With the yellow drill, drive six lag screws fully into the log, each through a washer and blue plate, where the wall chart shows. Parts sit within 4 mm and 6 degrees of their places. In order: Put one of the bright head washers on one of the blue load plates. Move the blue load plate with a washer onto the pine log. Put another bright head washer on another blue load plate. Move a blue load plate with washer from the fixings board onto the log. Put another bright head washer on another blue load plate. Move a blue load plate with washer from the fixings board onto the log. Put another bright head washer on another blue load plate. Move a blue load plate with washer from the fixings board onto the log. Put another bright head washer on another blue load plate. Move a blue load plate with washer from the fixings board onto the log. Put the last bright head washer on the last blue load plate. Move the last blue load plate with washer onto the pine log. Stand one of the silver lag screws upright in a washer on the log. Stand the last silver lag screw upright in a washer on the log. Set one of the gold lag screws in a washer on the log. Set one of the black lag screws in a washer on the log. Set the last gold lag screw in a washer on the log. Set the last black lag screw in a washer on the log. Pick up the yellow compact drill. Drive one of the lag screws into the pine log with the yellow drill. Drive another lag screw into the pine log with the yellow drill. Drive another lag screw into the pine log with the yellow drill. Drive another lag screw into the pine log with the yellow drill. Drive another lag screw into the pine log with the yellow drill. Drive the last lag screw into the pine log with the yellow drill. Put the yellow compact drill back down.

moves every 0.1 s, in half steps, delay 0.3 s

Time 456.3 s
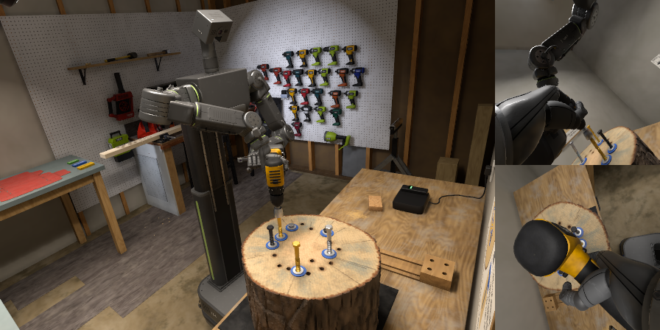C523 R518604474587540472454587483005t527527594i520554585m504535574r492529569l475542567e428538469 L490617505495557418504582557000t529445586i517465554m505466554r492468549l482468546e530618618

R488516495l506493469e488510499 L504508496
R490514497e490514497 L506512498e506500500
R490512497l506493470e492512498 L506512498e496498508
R490510499r500507469l507491470e492512498 L508514500e491498509
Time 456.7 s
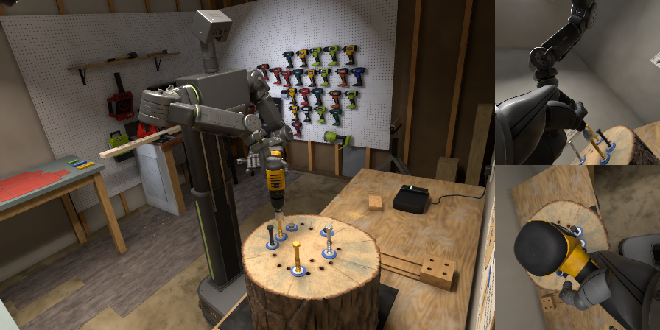C523 R518606473588541474454587484004t527527594i520554585m504535574r492529569l475542567e428539469 L489618505495557418504582557000t529445586i517465554m505466554r492468549l482468545e529619619

R490508501l506493469e494508498 L508514500e491500511
R490506501l506493470e492506500 L510516503
Rl507492470e492504500 L512516503
R490500503l506493469 L512516503
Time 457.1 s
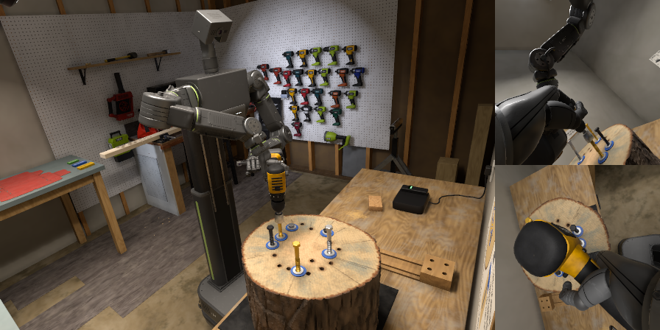C523 R518609473588541476455588483005t527527594i520554585m504535574r492529569l475542567e428541469 L488620504496557418505582557000t529445586i517465554m505466554r492468549l482468545e527620620

R490498503l506492469 L514516503
R490498503l507492470 L514516503l499501500
R492496504l507491470 L516516503
R492496504t499543478l506492469 L518516501
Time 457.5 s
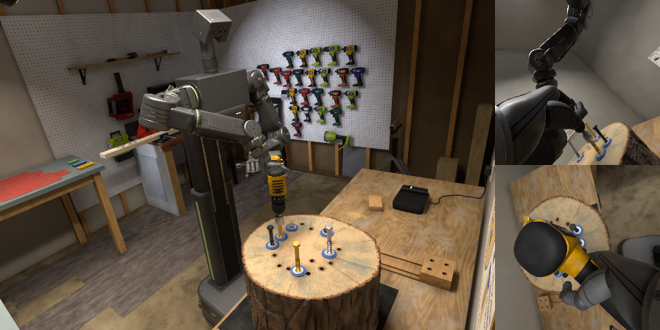C523 R518611474588541477455588482005t527527594i520554585m504536574r492529569l475542567e428542469 L488623504498557418506582557000t529445586i517465554m505466554r492468549l482468545e525620621

Ri496484459l507492470 L514514501
R492498506r499507468 L506510502l499500501
Rl506492469
R492496506 L508506504l499499501
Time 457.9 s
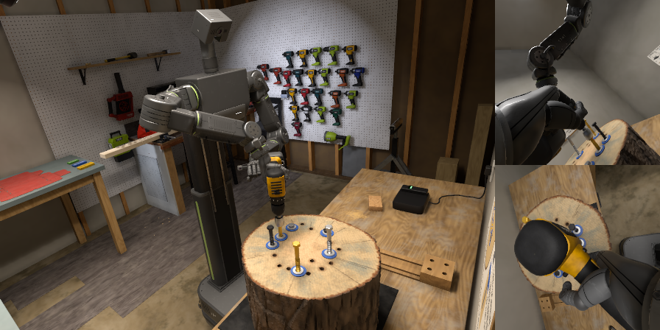C523 R518612474588540475455588483005t527527594i520554585m504536574r492529569l475543567e428542469 L489625504497557418506582557000t529445586i517465554m505466554r492468549l482469545e523621622

R494496506m499502467l507493470 L506504504
R492498506l507491470 L508506502
R492498506l506492469e496498500 L512504503
R492498506t498543478l507492469e496500500 L514506505
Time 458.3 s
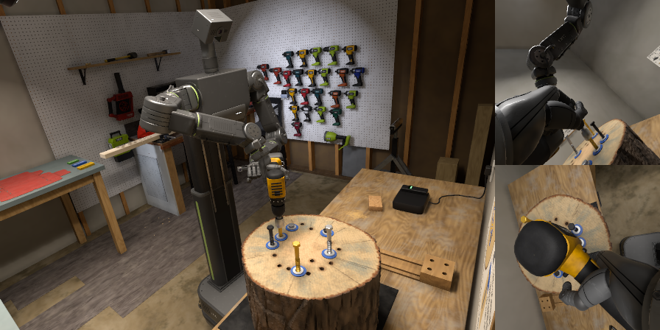C523 R518613473589539476456588483005t527527594i520554585m504536574r492529569l475543567e428543469 L488627504496557418506582557000t529445586i517465554m505466554r492468549l481468546e521621622

Rl506492470e496498500 L506504504
R490496503 L516504505l500501500
R492496506i496484459l506492469 L514504505
R494498506 L508504504
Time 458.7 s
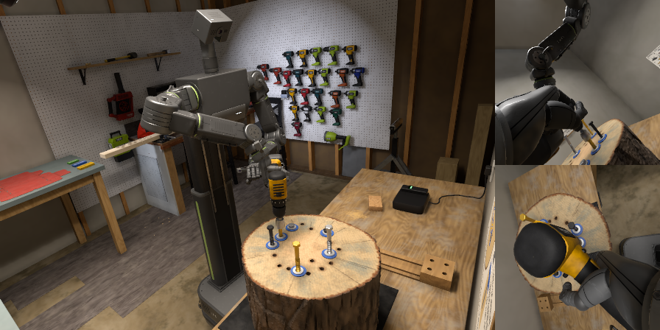C523 R518614473589540477456588483005t527527594i520554585m504536574r492529569l475542567e429543469 L488628504497557418505582557000t529445586i517465554m505466554r492468549l481468546e520622623

R492498507l506492470 L500504504
R492498507l507491470 L498504504l500499500
R492498507i495484459l506492469 L496504504
R492498504
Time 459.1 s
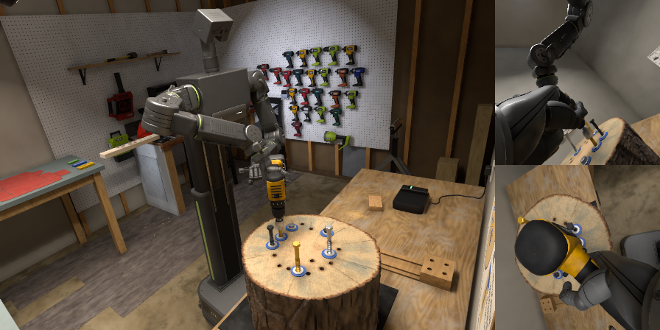C523 R518614473588539472456589485005t527527594i520554585m504536574r492529569l475542567e428544469 L490629504496557418504582557000t529445586i517465554m505466554r492468549l482469546e519622624

R494498504t498543478l507492471e492504500 L528504506
R494498504t499542478e498508502 L526504506
R492496502t500542479m500502466l507490470e492506500 L522504503
R492496506l506492469e492504500
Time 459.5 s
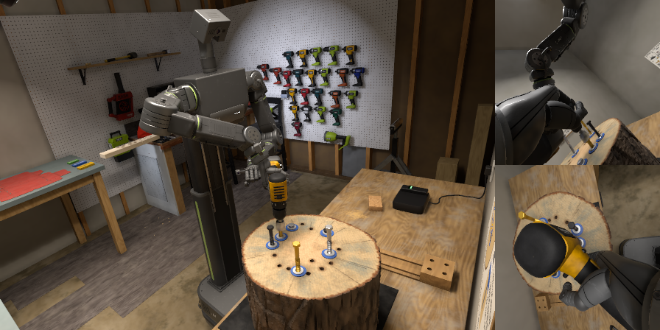C523 R518616474589541479455588482005t526527594i520554586m504536575r492529569l475543567e430544469 L487630504497558418506582557000t529445586i517465554m505466554r492468549l483468545e517622624

R488494501t499541480e490506499 L514502503
R490496503t498543478l506492470e492506500 L512504505
R490498503t498541480e494502500 L512504503l499500501
Rt499543478r499506468l507490471e496504500 L518504503
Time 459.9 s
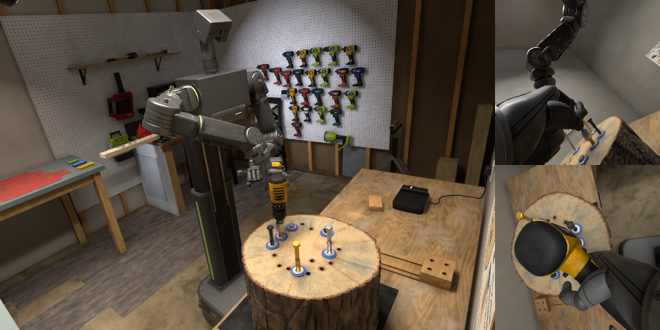C523 R518617474588540476455588483005t528527594i520554585m504536574r492529569l475543567e430545469 L488630504497557418506582557000t529445586i517465554m505466554r492468549l482468546e517623624

R492496504t498541480l506492470 L518502505
R492496504t498543479 L516502505
R492496504 L506502504l499501500
R490496501t499543478i495483458 L514502503
